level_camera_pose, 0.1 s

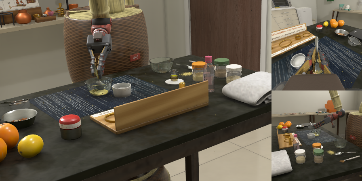R -172 448 1594, -5 49 -87, -100 0 5, 7. Camera 540, -2 32 95, 100 6 0
R457612648495549413400500505007

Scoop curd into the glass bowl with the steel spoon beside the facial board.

R456612649495549413400500505000
